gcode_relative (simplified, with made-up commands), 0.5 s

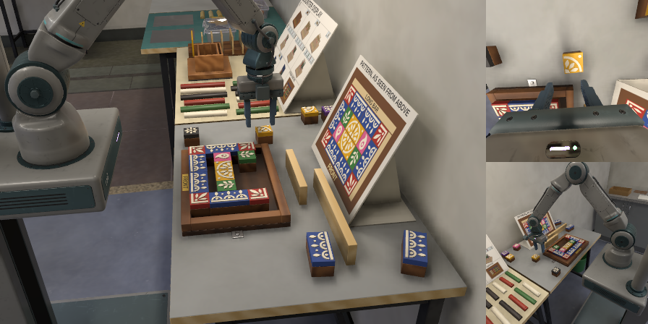R 538 154 81, 0 0 -100, 100 5 0, 52. Base. Camera 393 -972 640, 7 85 -52, 99 -10 -3

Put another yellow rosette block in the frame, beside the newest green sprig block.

G91 G1 X11.2 Y27.4 Z-4.0 A0.0 B0.0 C0.8 S52.3
